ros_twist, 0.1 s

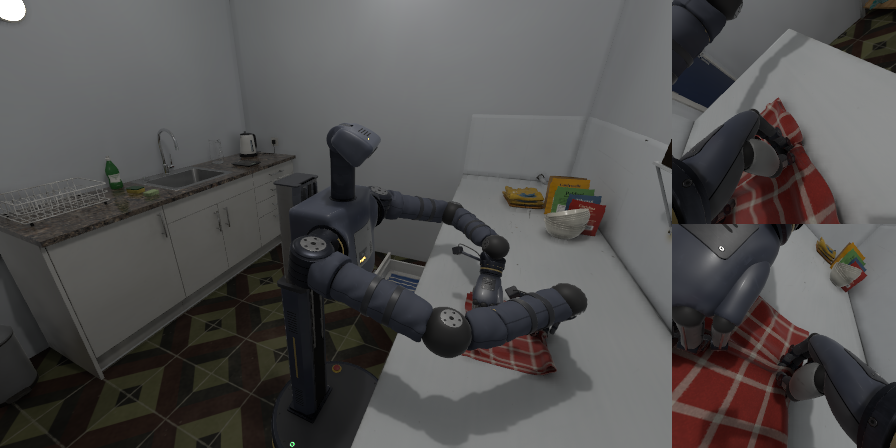R 607 63 895, 0 1 -100, 1 100 1, 0, tips 17 45 121, 21 59 124, 4 59 124, -13 57 121, -28 59 109. L 459 51 896, 0 -3 -100, 1 100 -3, 0, tips 16 -37 124, 22 -51 126, 4 -52 126, -12 -47 122, -28 -49 109. Base. Camera 411 -760 1525, -41 81 -41, 89 45 -1

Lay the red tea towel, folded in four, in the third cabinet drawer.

right_twist: {linear: {x: 0.000, y: 0.000, z: 0.000}, angular: {x: 0.00, y: 0.00, z: 0.00}}
right_gripper: {position: 0.000}
right_thumb: {thumb_x: 0.000, thumb_y: 0.000, thumb_z: 0.000}
right_index: {index_x: 0.000, index_y: 0.000, index_z: 0.000}
right_middle: {middle_x: 0.000, middle_y: 0.000, middle_z: 0.000}
right_ring: {ring_x: 0.000, ring_y: 0.000, ring_z: 0.000}
right_little: {little_x: 0.000, little_y: 0.000, little_z: 0.000}
left_twist: {linear: {x: 0.000, y: 0.000, z: 0.000}, angular: {x: 0.00, y: 0.00, z: 0.00}}
left_gripper: {position: 0.000}
left_thumb: {thumb_x: 0.000, thumb_y: 0.000, thumb_z: 0.000}
left_index: {index_x: 0.000, index_y: 0.000, index_z: 0.000}
left_middle: {middle_x: 0.000, middle_y: 0.000, middle_z: 0.000}
left_ring: {ring_x: 0.000, ring_y: 0.000, ring_z: 0.000}
left_little: {little_x: 0.000, little_y: 0.000, little_z: 0.000}
cmd_vel: {linear: {x: 0.000, y: 0.000}, angular: {z: 0.00}}
